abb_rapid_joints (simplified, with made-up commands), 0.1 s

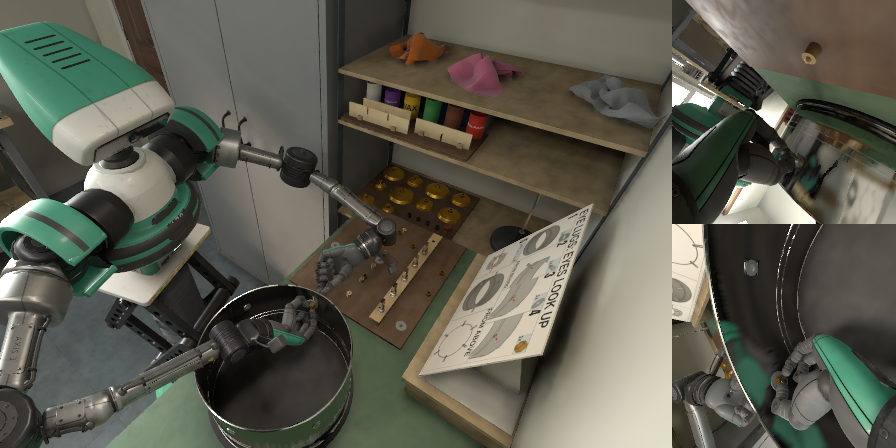R joints 78 64 -98 121 77 -18 141, 450 -32 112, 16 99 -1, 48 -8 -87, 3, tips 17 32 106, 18 57 108, 6 43 74, -10 40 66, -22 39 59. L joints 70 26 -75 57 141 -101 143, 460 12 115, -18 -98 0, 84 -15 52, 0, tips 16 -39 124, 16 -53 125, 7 -45 62, -10 -43 56, -22 -42 51. Torso joints 346. Base. Camera 660 -491 833, -23 70 -68, 95 31 0
T_ROB_R: MoveAbsJ [77.7,63.8,-97.6,120.7,77.3,-18.2,140.9], v10, fine, tool0;
T_ROB_R: g_MoveTo 3.3;
T_ROB_R: Set_thumb [17.1,31.9,106.2];
T_ROB_R: Set_index [18.4,57.0,108.3];
T_ROB_R: Set_middle [6.3,43.4,73.9];
T_ROB_R: Set_ring [-10.2,40.2,65.9];
T_ROB_R: Set_little [-21.7,38.9,59.3];
T_ROB_L: MoveAbsJ [69.9,26.2,-75.2,57.1,140.8,-100.6,143.3], v10, fine, tool0;
T_ROB_L: g_MoveTo 0.0;
T_ROB_L: Set_thumb [15.7,-39.0,123.9];
T_ROB_L: Set_index [16.5,-53.3,124.8];
T_ROB_L: Set_middle [6.7,-45.2,62.2];
T_ROB_L: Set_ring [-10.3,-43.0,55.7];
T_ROB_L: Set_little [-21.8,-41.7,51.3];
Set_torso [345.7];
Set_base [0.0,0.0,0.0];

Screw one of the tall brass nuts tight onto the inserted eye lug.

T_ROB_R: MoveAbsJ [79.0,63.0,-96.9,118.9,92.2,-22.7,134.1], v80, fine, tool0;
T_ROB_R: g_MoveTo 0.0;
T_ROB_R: Set_thumb [18.1,37.7,104.2];
T_ROB_R: Set_index [19.3,52.9,105.7];
T_ROB_R: Set_middle [6.3,43.4,71.5];
T_ROB_R: Set_ring [-10.2,40.2,63.4];
T_ROB_R: Set_little [-20.7,38.9,57.4];
T_ROB_L: MoveAbsJ [69.0,31.5,-73.5,67.0,134.9,-92.3,135.7], v400, fine, tool0;
T_ROB_L: Set_thumb [17.7,-52.1,119.4];
T_ROB_L: Set_index [18.4,-41.3,120.0];
T_ROB_L: Set_middle [6.7,-44.4,62.8];
T_ROB_L: Set_ring [-10.6,-42.5,55.9];
T_ROB_L: Set_little [-21.4,-41.7,51.4];
Set_base [0.1,-0.1,0.0];
